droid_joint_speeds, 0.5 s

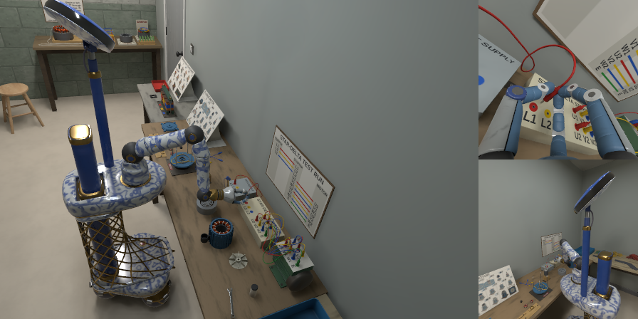R joints 22 59 -18 114 -25 -81 93, 614 -271 127, 98 -13 -15, -9 -97 24, 5, tips 0 -15 144, 4 6 142, -7 5 141. Torso joints 585. Base. Camera -66 -1369 1302, 38 71 -59, 91 -40 11

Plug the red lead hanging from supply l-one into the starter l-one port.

[0.01, 0.06, 0.02, -0.05, 0.02, -0.01, -0.01, 1.00, 0.000, -0.014, 0.013, 0.017, 0.010, 0.016, -0.017, 0.011, 0.016, 0.000, 0.000, 0.000, 0.000]
